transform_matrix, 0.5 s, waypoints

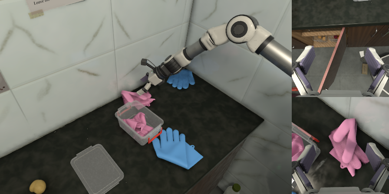R 691 -599 974, 67 -8 -73, -15 -99 -2, 96. L 615 312 1181, 51 -54 -67, -79 -61 -11, 96. Camera 678 225 1705, -2 -72 -70, -100 -1 3
right matrix: 0.724 -0.146 0.675 0.691 -0.123 -0.989 -0.082 -0.599 0.679 -0.024 -0.734 0.974; gripper: 0.096
left matrix: 0.348 -0.787 0.510 0.615 -0.587 -0.607 -0.536 0.312 0.731 -0.113 -0.673 1.181; gripper: 0.096

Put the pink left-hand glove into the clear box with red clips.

right matrix: 0.708 -0.082 0.702 0.694 -0.058 -0.997 -0.058 -0.613 0.704 0.000 -0.710 0.953
left matrix: 0.348 -0.787 0.510 0.616 -0.587 -0.607 -0.536 0.312 0.731 -0.113 -0.673 1.181
